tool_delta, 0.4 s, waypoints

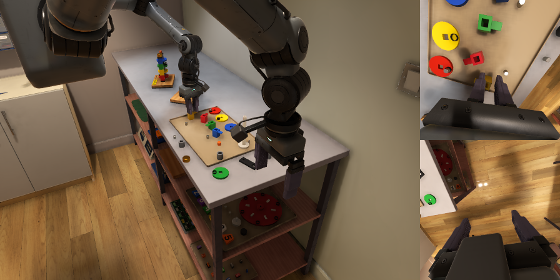R 128 427 474, 0 100 0, 43 0 -90, 94. L -97 622 1146, 1 100 0, -80 1 -60, 23. Base. Camera 686, -2 57 82, 100 3 0

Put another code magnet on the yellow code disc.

R500500500 L505542505499500491500 B500500500
